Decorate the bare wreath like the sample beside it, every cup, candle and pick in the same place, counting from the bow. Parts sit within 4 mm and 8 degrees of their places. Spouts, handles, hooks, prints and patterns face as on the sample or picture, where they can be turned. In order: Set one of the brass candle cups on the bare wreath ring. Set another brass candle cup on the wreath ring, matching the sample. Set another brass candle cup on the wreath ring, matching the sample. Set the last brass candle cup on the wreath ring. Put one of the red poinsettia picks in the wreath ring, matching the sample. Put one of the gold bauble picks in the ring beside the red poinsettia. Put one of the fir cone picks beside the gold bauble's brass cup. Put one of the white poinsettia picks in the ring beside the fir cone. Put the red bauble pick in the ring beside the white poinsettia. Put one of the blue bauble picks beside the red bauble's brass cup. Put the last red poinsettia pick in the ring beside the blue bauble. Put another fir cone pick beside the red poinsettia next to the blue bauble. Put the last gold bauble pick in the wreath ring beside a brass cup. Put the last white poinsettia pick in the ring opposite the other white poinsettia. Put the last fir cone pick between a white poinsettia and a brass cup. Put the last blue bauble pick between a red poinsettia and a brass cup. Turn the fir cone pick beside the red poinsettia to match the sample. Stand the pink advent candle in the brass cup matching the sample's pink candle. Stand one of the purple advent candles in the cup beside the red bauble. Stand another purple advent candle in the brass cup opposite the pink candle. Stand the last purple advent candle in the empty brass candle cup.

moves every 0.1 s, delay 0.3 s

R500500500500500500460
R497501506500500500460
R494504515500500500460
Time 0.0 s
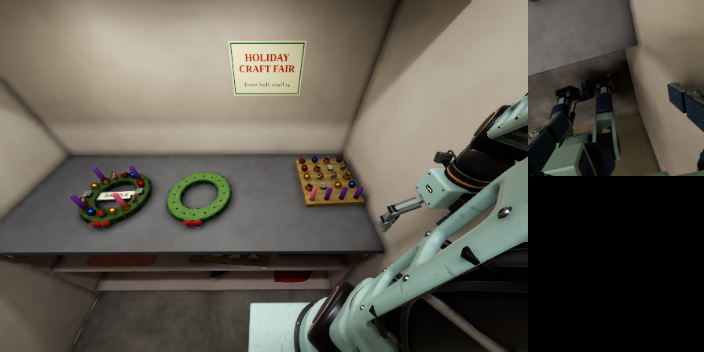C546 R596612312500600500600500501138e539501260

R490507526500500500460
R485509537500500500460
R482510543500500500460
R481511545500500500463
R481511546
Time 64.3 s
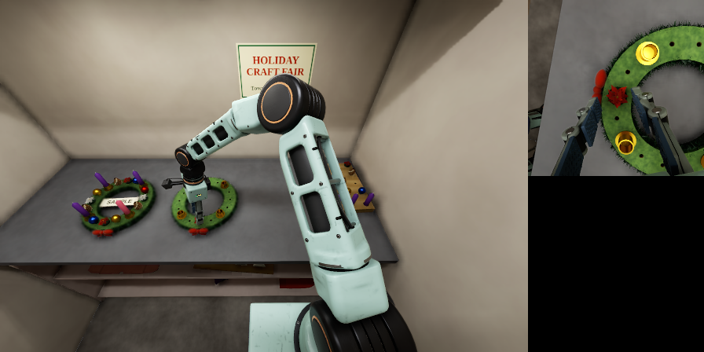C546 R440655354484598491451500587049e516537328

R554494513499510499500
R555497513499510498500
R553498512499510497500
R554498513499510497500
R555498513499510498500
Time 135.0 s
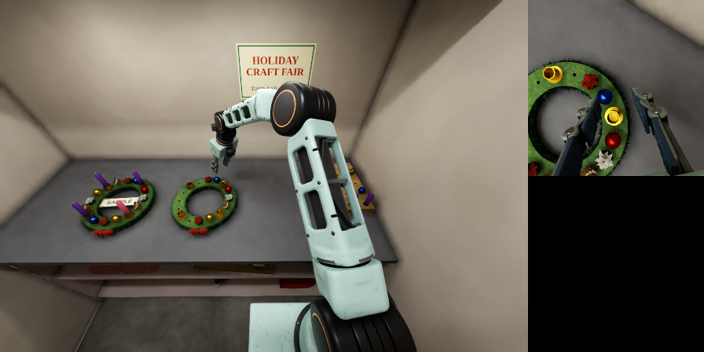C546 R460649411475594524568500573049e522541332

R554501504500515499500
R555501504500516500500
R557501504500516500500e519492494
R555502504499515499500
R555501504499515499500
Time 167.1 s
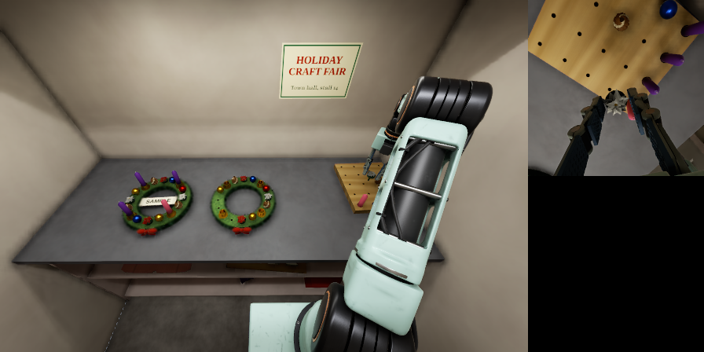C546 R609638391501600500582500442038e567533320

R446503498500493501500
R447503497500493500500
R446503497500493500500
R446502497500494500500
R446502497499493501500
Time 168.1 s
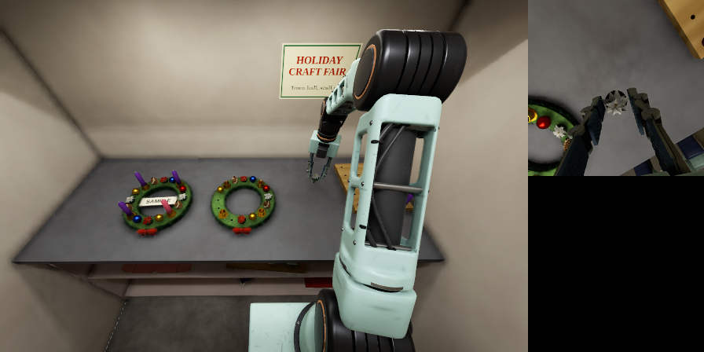C546 R550641387500600500594500465038e541521315

R446502497500493501500
R446502497500494500500
R446503497500494500500
R446503497500493501500
R446503497500493501500
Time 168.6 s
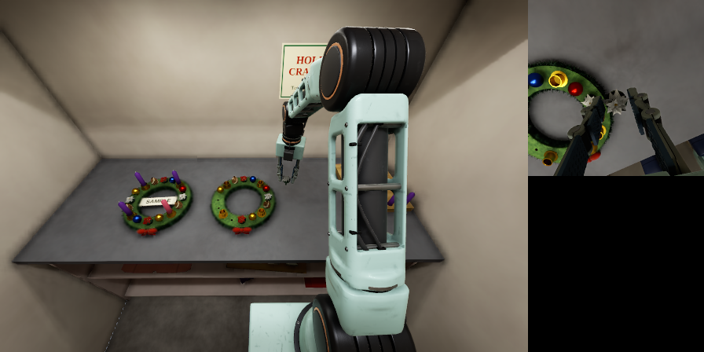C546 R520642386500600500598500478038e530522316

R447503497500493500500
R447503497500493500500
R447503497500493501500
R446502497500493501500
R447503497501494500500
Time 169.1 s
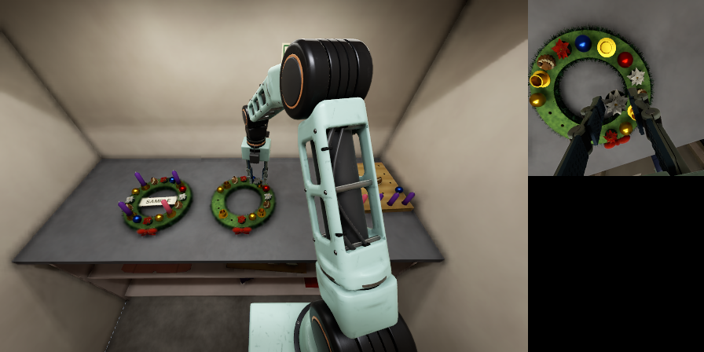C546 R491644384501600499600499491038e517526318

R448503497501494500500
R450503497500494501500
R461502498500496501500
R474501499
R487500500
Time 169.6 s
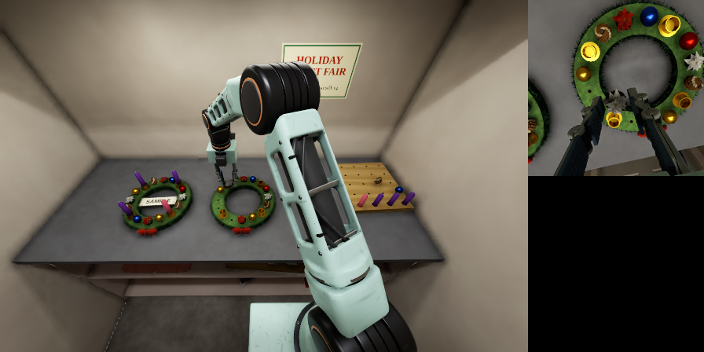C546 R462645383501600500600499503038e503534320

R496500500
hold
hold
R500510500
R500522500500499500500
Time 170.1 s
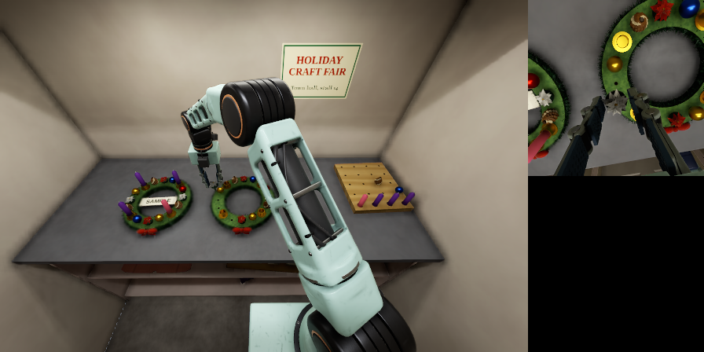C546 R452646382500600500600500505038e500537320

R500532500
R500533500
R500527500
R500519500
R500514500
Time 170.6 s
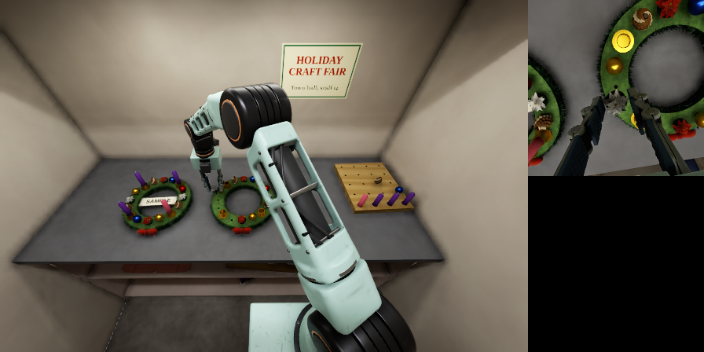C546 R452656382500600500600500506038e498542323

R500511499
R500507500
hold
hold
hold
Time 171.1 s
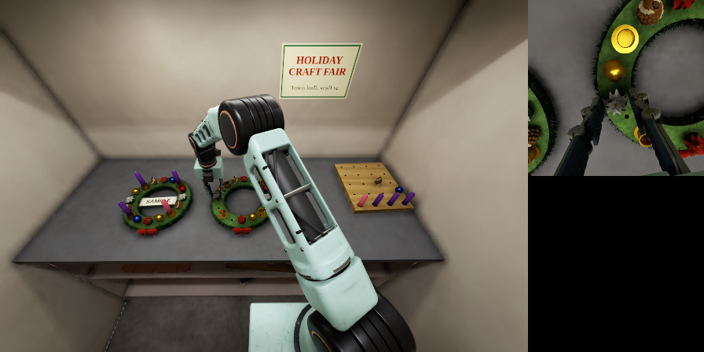C546 R452664382500600500600500506038e496546325

R501506500
R501511500
R501513500
R500512500
R500508500
hold
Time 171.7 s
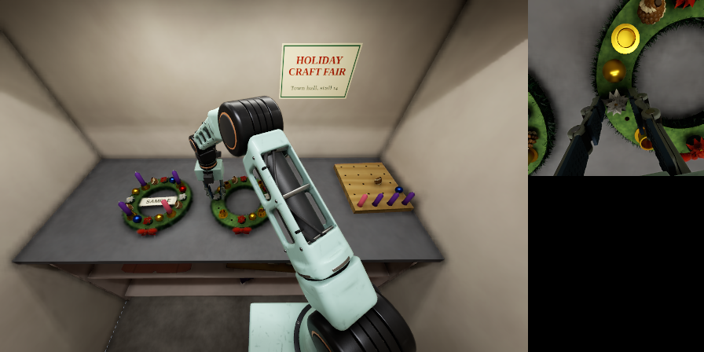C546 R452667382500600500600500506038e496547326

R501506500
R501504500
hold
hold
R500502500499500499511e503502502
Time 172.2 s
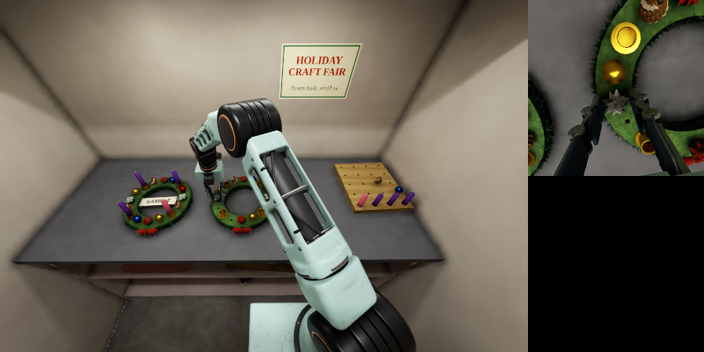C546 R452668382500600500600500506038e495547326

R500501500
R501501500500500500500
hold
hold
hold
hold
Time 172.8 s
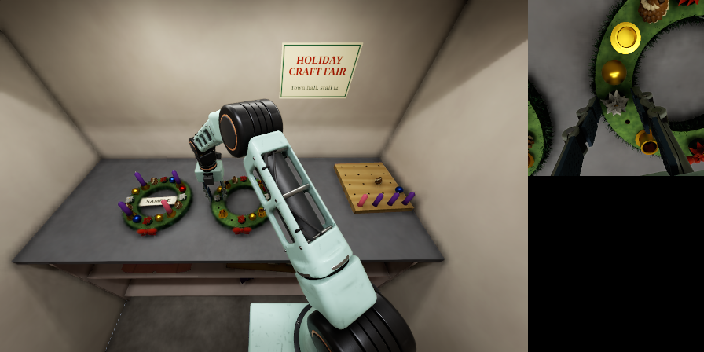C546 R452668382500600500600500506049e496547326

hold
R500489500
R500478500
R504467501
R512463502500501500500
R528469504500504499500
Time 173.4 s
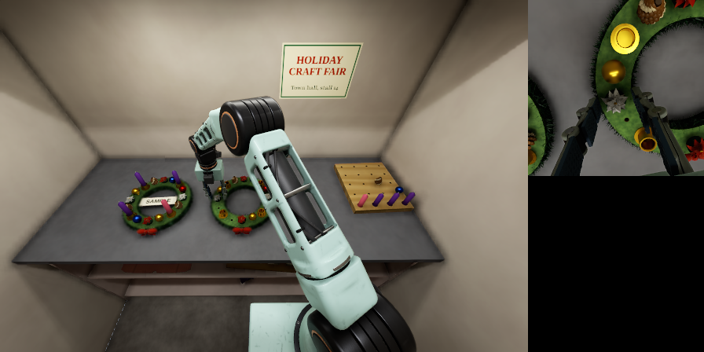C546 R452663382500600500600500506049e497545325

R544479506500508499500
R552491507499510499500
R556497508500512498500
R554501507500512498500
R555501507501512498500
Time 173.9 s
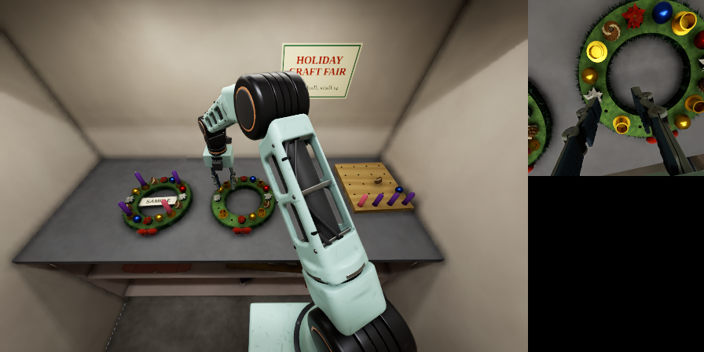C546 R470649385501600500600499496049e507533321

R555501508501512498500
R556501508501512498500
R555501508501512498500
R556501507501512498500
R555501507501512499500
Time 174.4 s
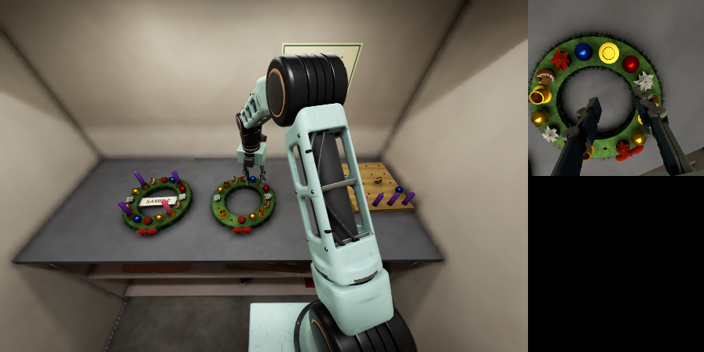C546 R499650389504600502596496473049e518528320

R556501508501512499500
R556500508501511498500
R555501508501511498500
R554501507501512498500
R555501507501512498500
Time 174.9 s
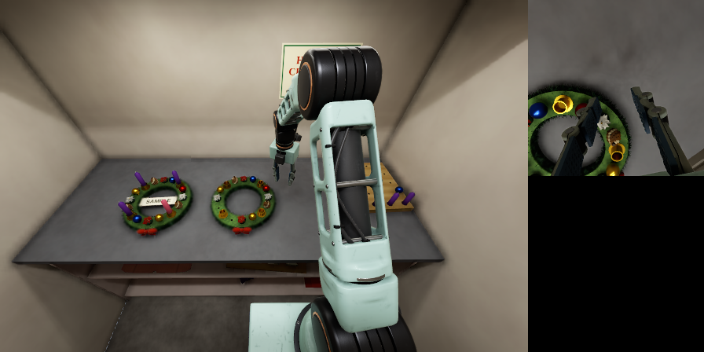C546 R530650393507600502588495452049e529527322

R555501507502512498500
R555501508502512499500
R555501507502512499500
R554501507502511498500
R554500508502511498500
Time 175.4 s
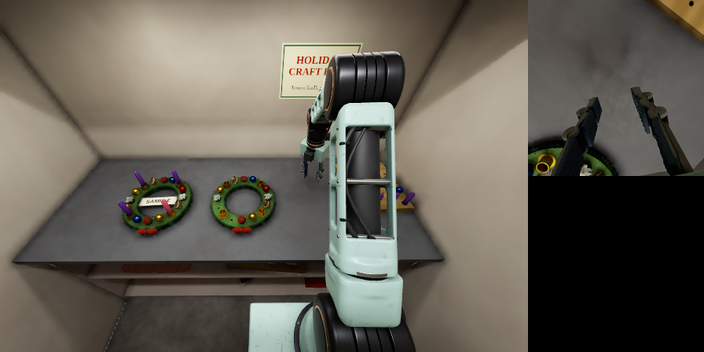C546 R560651397510599503574494433049e540530325

R555501508502512498500
R556501508502512499500
R555501507503512499500
R555501507503512498500
R555501507503511498500
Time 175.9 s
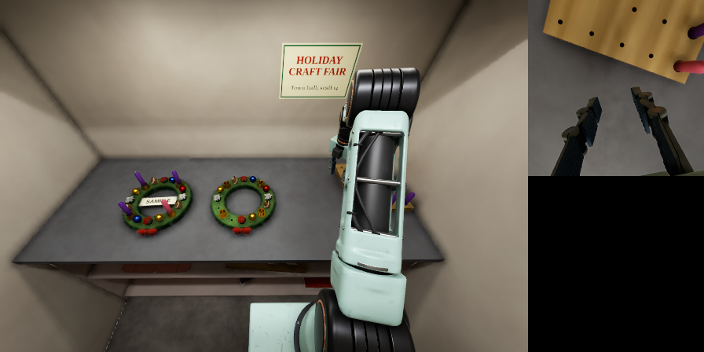C546 R591651401513599503558495418049e552538329

R555501508503511498500
R554501507503512499500
R553501507502511499500
R551502507502509499500
R541502506502506499500
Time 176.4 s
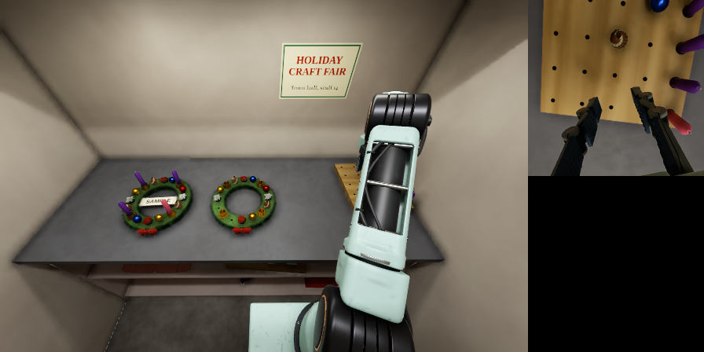C546 R621652405516599504538498407049e566550333

R528501504501503499500
R513500502501501499500
R504500501
hold
hold
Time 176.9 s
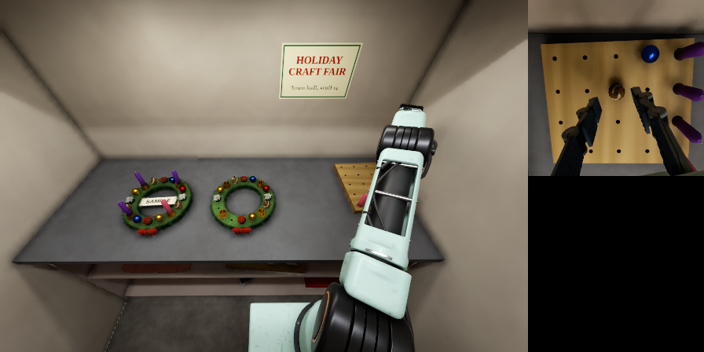C546 R639653407517599504528499404049e577565334

R500511501
R500521501
R500529501
R500529500
R500524500
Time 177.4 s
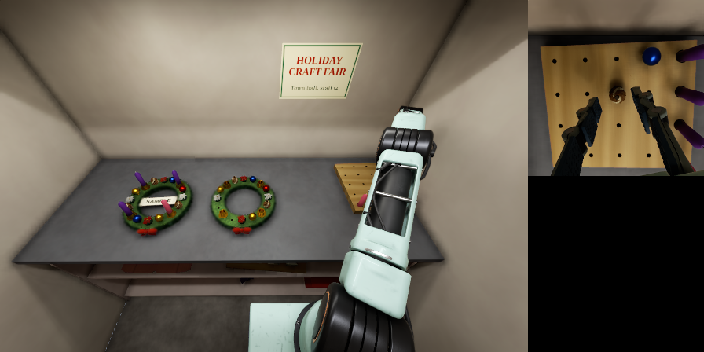C546 R640657407517598505528500404049e578567335

R500517500
R500508500
hold
hold
hold
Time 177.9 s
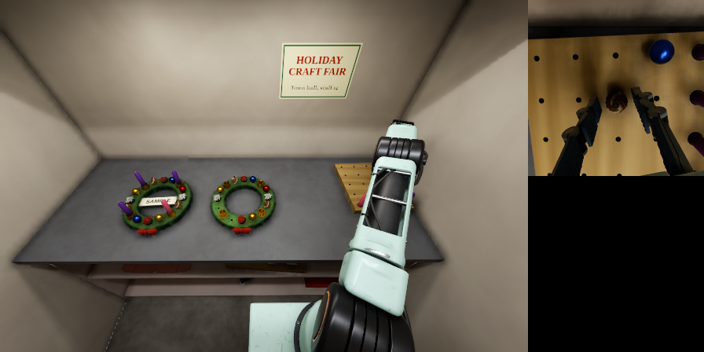C546 R640668407517598505528500404049e578573336

hold
R500500500500500500472
hold
hold
hold
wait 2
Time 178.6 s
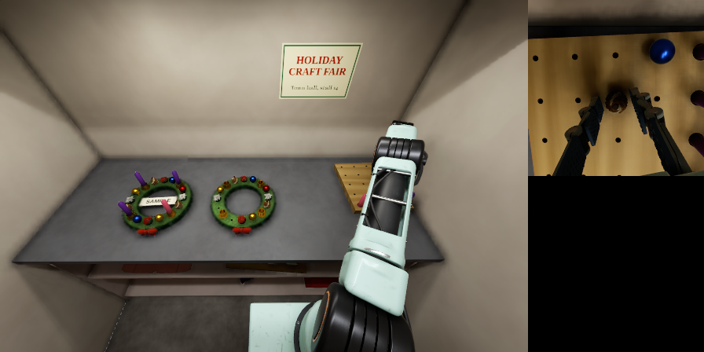C546 R640668407517598505528500404031e578573336

hold
hold
R500490500
R500479500
R496467499
R489462498500498500500
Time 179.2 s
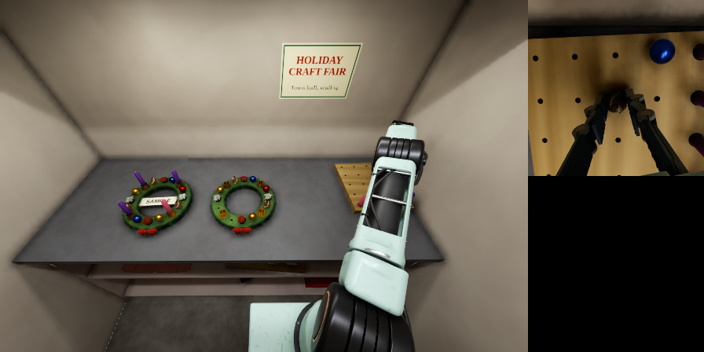C546 R640668407517598505528500404029e578572336

R472466495499494500500
R457476492499490500500
R448486490500487500500
R446494489499485500500
R446498488499485500500e478467486
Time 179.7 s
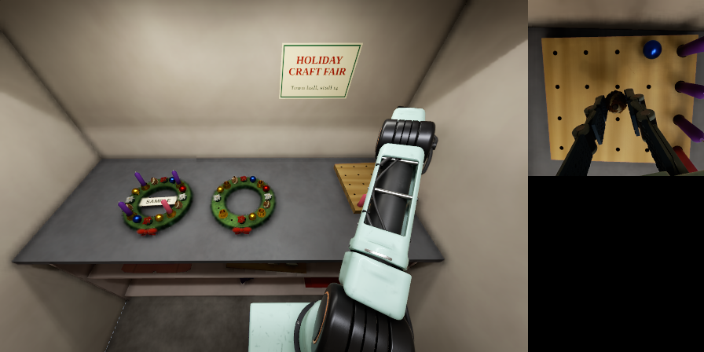C546 R631651406517598506534500406029e569552332

R446499489499484501500e481471485
R446498489499484501500
R446498490499484501500
R445499489499484500500
R445498489500484500500
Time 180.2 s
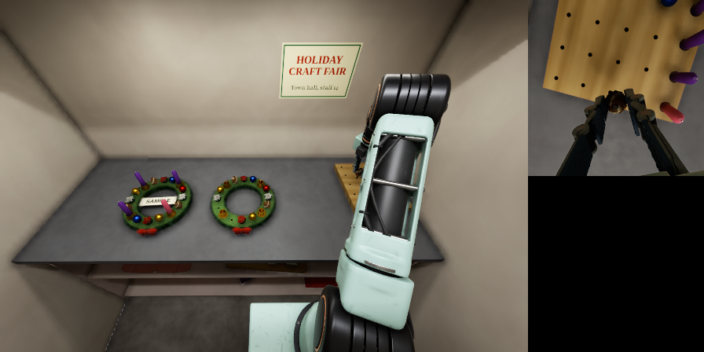C546 R602648400515598511560500420029e556533324

R446498490500485501500
R446498490499485501500
R446499489499484501500
R445498489499484500500
R445498489500484500500
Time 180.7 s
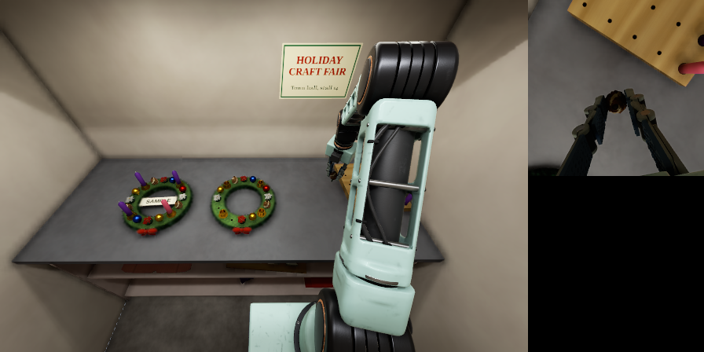C546 R572647394511598515581500441029e545523317

R445498490500484500500
R446498489499485501500
R446498490499485501500
R445499489500484501500
R445499489500484500500
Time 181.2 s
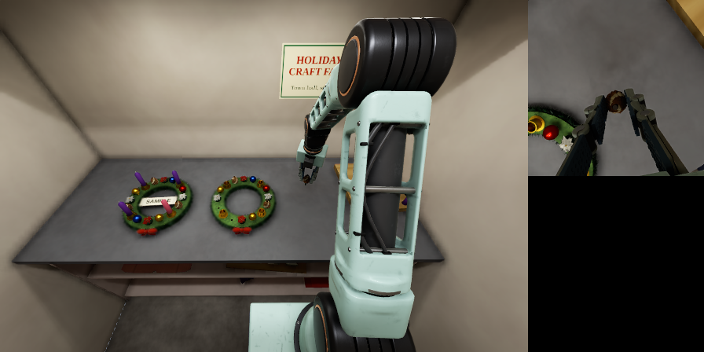C546 R542646388507598517595499468029e535518311

R445500489500484500500
R445499489500484501500
R446500489499484501500
R445500489499484501500
R445501490500484500500
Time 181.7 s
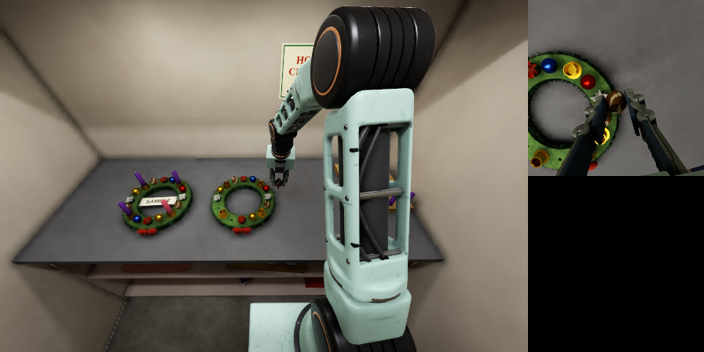C546 R512645382501598518600499497029e526516308

R446501489500484500500
R445503488500484501500
R445503490500485501500
R447503489500486501500
R451503490500487501500
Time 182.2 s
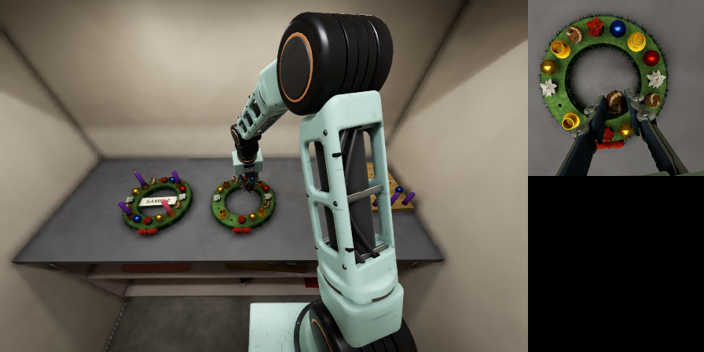C546 R482646376496599517596499528029e517519309

R461503492500491501500e487509505
R473502495500496500500e490506503
R486500497e495503502
hold
R500500500500500501500
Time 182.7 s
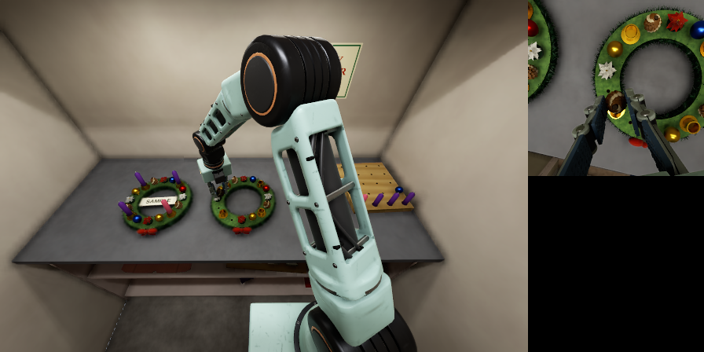C546 R457647371492599515588500548029e508523311

hold
R500502500
R500510500
R500520501500501500500
R500528501500502500500
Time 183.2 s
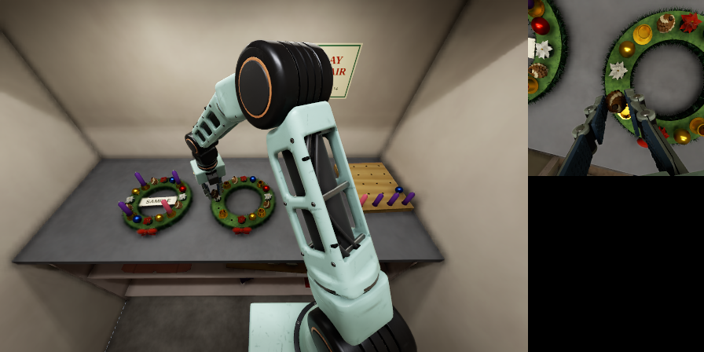C546 R454647371491598515587500548029e508524311

R500530500501502500500
R500524499
R500516499
R500512500
R500511500
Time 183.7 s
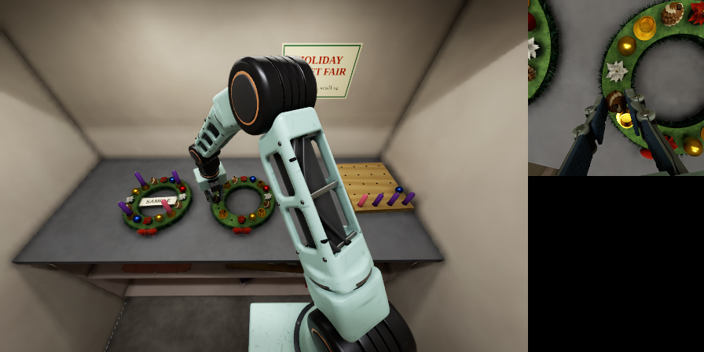C546 R454660371492598516589500547029e503530315

R500507501
hold
hold
hold
R500507501
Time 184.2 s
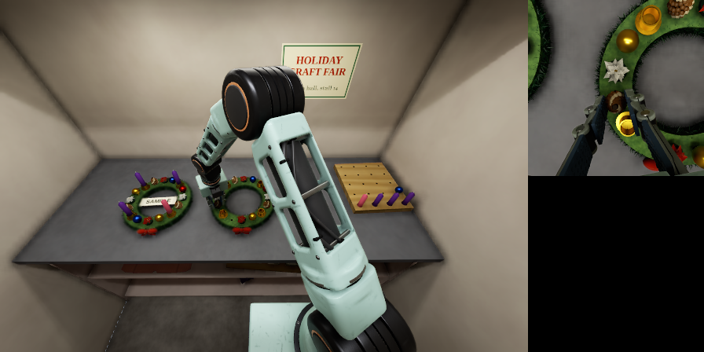C546 R454664371492598516589500546029e502532317

R500512501
R500514501
R500513500
hold
hold
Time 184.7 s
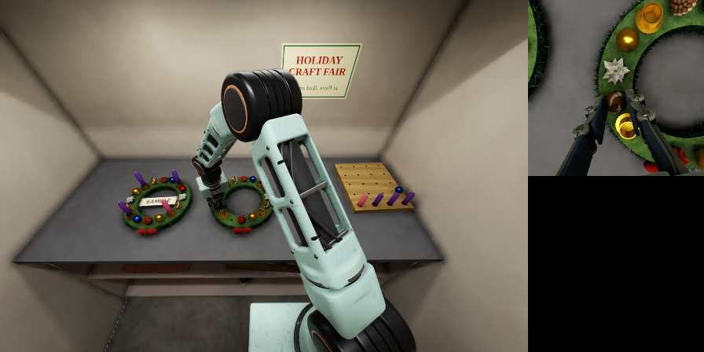C546 R454667371492598516589500546029e501533318

R500507501
R500505501
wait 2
R500503501500500499517
R500501501
hold
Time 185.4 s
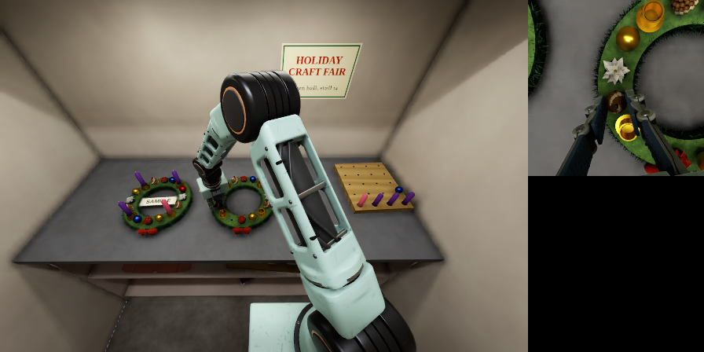C546 R454667371491598516589500546029e500533318

hold
hold
hold
hold
hold
R500490500
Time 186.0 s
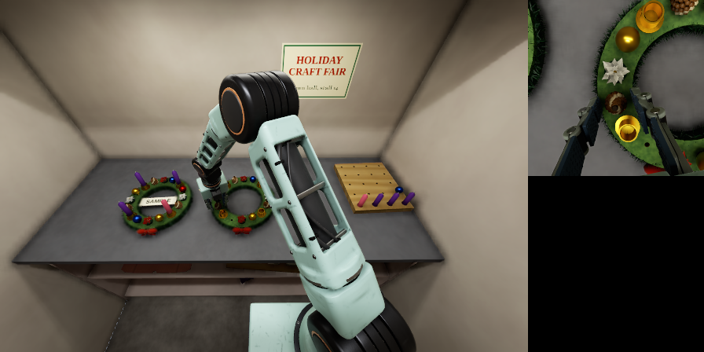C546 R454668371492598516589499546046e500534318

R501479500
R504469500
R510465500499501500500
R524467503499505500500
R539475505500509500500
R549486506500512500500
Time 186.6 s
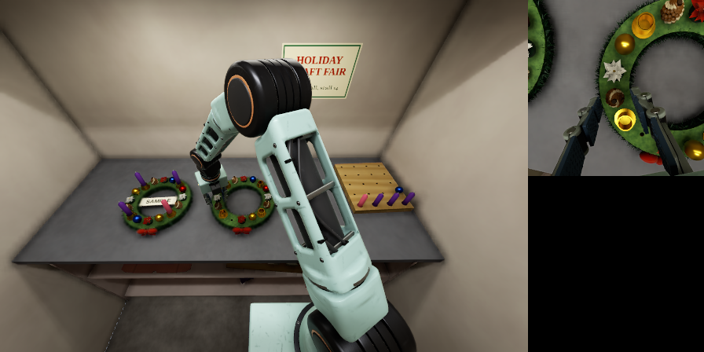C546 R457655371492598516589500546046e505527313

R553494506500514500500
R553498506499514500500
R554498507499515500500
R553498506500515500500
R553498506500515499500
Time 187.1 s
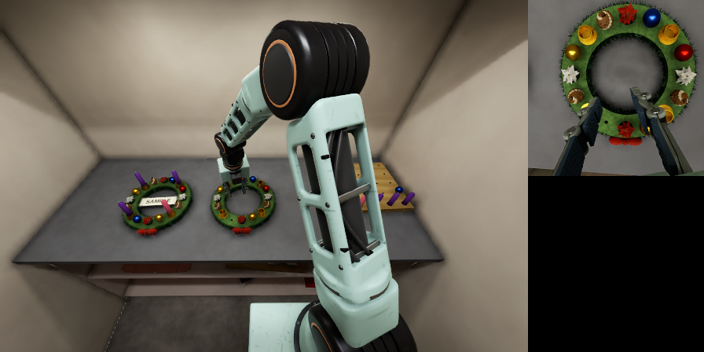C546 R482648374495598517597500525046e518518308

R554499506500515499500
R554499507500515499500
R553498506500515500500
R553498506500515500500
R553498506500515499500
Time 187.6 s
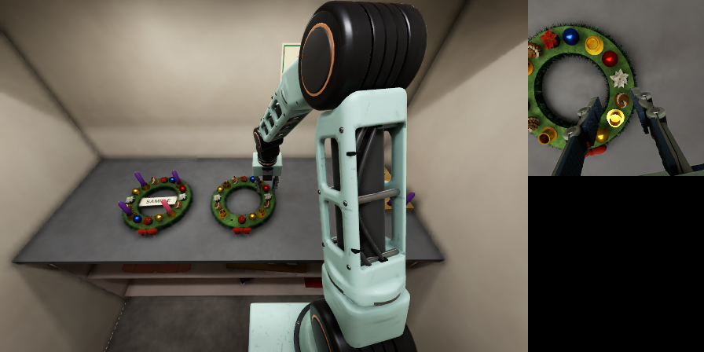C546 R511647377500598518600500497046e527515306

R554498506500515499500
R554498506500515499500
R554499506500515500500
R553499506500515500500
R553499506500515499500
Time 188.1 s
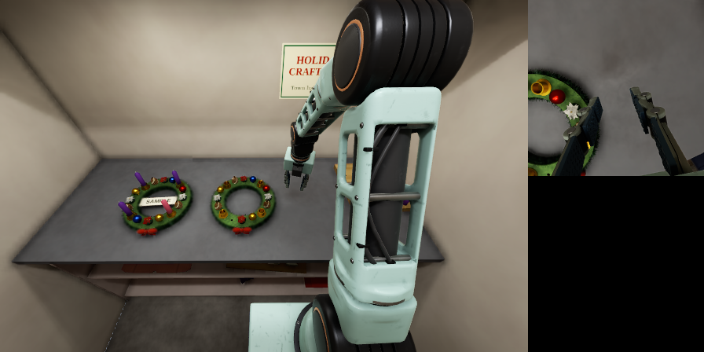C546 R540646381506598517595500469046e536515307

R553498506500515499500
R553498506500515500500
R554498506500515500500
R553498506500515499500
R553499505500514499500
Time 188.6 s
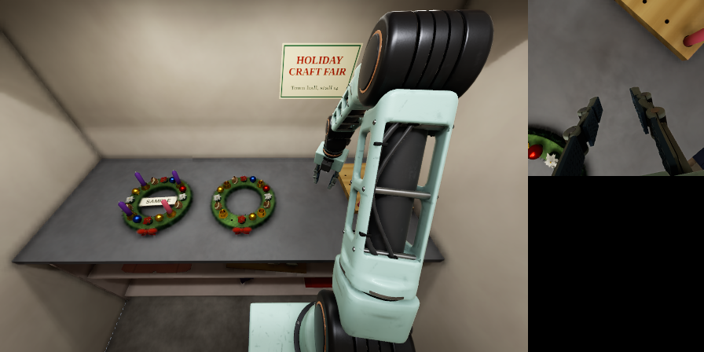C546 R570645384510598514582500443046e545518311

R552499506501514499500
R553499506501515499500e522514509
R552499506500515500500e523516510
R552500505500515500500
R554500506500515499500
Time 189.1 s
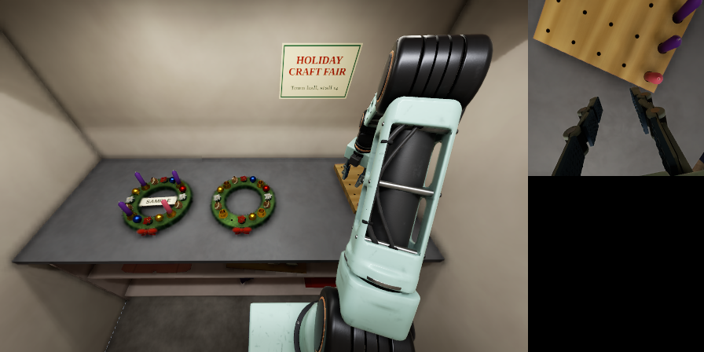C546 R599644387514598511563500422046e555524316

R553500506501514499500
R552500506501514499500
R554500505500515499500
R552501506500515500500
R552501506501513500500
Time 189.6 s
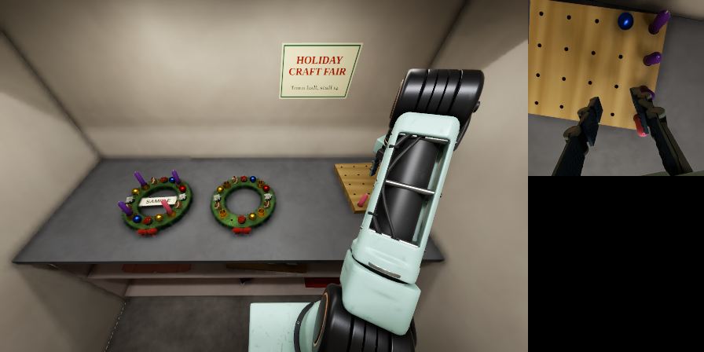C546 R628644390517598507539500408046e568537323

R549501506501511499500
R538503505501508499500
R525504504
R514502502501501499500
hold
